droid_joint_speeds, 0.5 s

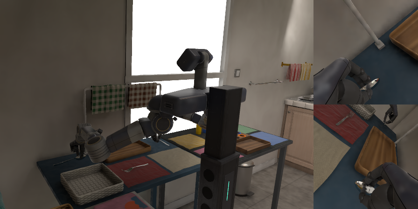R joints 42 61 -66 59 90 -84 -76, 552 -218 57, 0 2 -100, 11 99 2, 1, tips 16 40 123, 23 54 125, 6 57 124, -10 43 56, -22 42 50. L joints 62 69 -86 74 65 -49 6, 602 354 66, 2 -1 -100, -99 13 -2, 0, tips 15 -38 123, 24 -53 125, 6 -54 124, -10 -43 56, -22 -42 51. Torso joints 565. Base. Camera -714 974 706, 72 -66 -22, -67 -74 4

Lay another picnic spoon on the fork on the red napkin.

[0.07, -0.01, 0.01, 0.15, -0.02, -0.03, 0.11, 1.00, 0.000, 0.000, 0.000, 0.000, 0.000, 0.000, 0.000, 0.000, 0.000, 0.000, 0.000, 0.000, 0.000, 0.000, 0.000, 0.04, 0.10, 0.04, 0.18, 0.00, -0.13, 0.13, 1.00, 0.000, 0.000, 0.000, 0.000, 0.000, 0.000, 0.000, 0.000, 0.000, 0.000, 0.000, 0.000, 0.000, 0.000, 0.000, 0.000, 0.000, 0.000, 0.000]
